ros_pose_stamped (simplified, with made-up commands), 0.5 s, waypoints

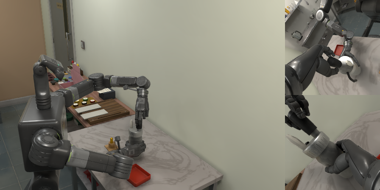R 450 233 102, 23 96 -17, 97 -23 0, 73, tips 14 4 124, 20 92 125, 3 92 125, -13 94 122, -28 92 108. L 467 215 258, 0 0 -100, 24 97 0, 44, tips 15 -17 125, 24 -76 126, 6 -76 125, -10 -40 66, -21 -39 60. Base. Camera 203 -1186 1021, 18 90 -39, 98 -19 2
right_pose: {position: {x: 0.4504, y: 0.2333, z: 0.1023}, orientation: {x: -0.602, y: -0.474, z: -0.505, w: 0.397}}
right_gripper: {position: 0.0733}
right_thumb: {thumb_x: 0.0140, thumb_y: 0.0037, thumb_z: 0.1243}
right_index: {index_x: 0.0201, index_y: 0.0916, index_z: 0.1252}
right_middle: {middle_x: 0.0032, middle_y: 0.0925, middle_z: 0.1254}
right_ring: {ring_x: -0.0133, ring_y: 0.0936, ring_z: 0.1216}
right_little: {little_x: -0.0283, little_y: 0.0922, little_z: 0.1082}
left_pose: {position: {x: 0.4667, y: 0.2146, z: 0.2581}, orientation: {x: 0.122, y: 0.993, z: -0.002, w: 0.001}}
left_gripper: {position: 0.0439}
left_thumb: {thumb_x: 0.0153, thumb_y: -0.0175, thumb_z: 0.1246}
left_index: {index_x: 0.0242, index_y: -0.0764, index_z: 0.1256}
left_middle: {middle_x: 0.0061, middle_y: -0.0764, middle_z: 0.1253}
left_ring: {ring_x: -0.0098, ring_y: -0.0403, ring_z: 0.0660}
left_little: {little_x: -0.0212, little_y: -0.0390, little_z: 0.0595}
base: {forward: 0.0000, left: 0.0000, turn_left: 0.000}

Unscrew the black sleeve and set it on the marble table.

right_pose: {position: {x: 0.4501, y: 0.2331, z: 0.1036}, orientation: {x: -0.601, y: -0.475, z: -0.505, w: 0.398}}
right_gripper: {position: 0.0584}
right_thumb: {thumb_x: 0.0191, thumb_y: 0.0506, thumb_z: 0.1154}
right_index: {index_x: 0.0200, index_y: 0.0656, index_z: 0.1236}
right_middle: {middle_x: 0.0041, middle_y: 0.0786, middle_z: 0.1243}
right_ring: {ring_x: -0.0126, ring_y: 0.0871, ring_z: 0.1220}
right_little: {little_x: -0.0280, little_y: 0.0917, little_z: 0.1086}
left_pose: {position: {x: 0.4666, y: 0.2132, z: 0.2583}, orientation: {x: 0.618, y: 0.787, z: 0.000, w: 0.001}}
left_thumb: {thumb_x: 0.0150, thumb_y: -0.0172, thumb_z: 0.1246}
left_index: {index_x: 0.0242, index_y: -0.0765, index_z: 0.1256}
left_middle: {middle_x: 0.0060, middle_y: -0.0768, middle_z: 0.1252}
left_ring: {ring_x: -0.0098, ring_y: -0.0404, ring_z: 0.0657}
left_little: {little_x: -0.0209, little_y: -0.0390, little_z: 0.0596}
base: {forward: 0.0001, left: -0.0001, turn_left: 0.000}
